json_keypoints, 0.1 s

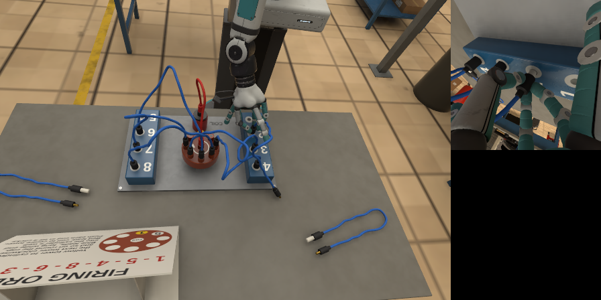R 525 -34 896, 41 31 -86, -60 80 0, 14, tips 0 -15 146, 104 -34 136, 8 12 146, -9 13 147, -107 -35 134. Base. Camera 1037 -193 1537, -54 9 -84, -2 99 12
{"arm": {"points": [475.9, -70.8, 998.7, 535.5, -47.4, 895.8, 515.3, -20.2, 895.9], "thumb": [0.0, -14.8, 146.0], "index": [104.4, -34.0, 136.5], "middle": [8.1, 12.0, 146.5], "ring": [-8.6, 12.9, 146.7], "little": [-107.0, -34.7, 133.7]}, "base": [0.0, 0.0, 0.000]}

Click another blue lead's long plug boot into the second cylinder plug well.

{"arm": {"points": [476.5, -70.5, 998.7, 532.3, -41.7, 895.9, 520.1, -25.3, 895.9], "thumb": [0.0, 13.4, 125.5], "index": [98.2, -31.9, 140.5], "middle": [-7.6, -10.1, 128.2], "ring": [7.2, -9.7, 128.0], "little": [-101.0, -32.7, 138.3]}, "base": [0.1, 0.1, 0.000]}
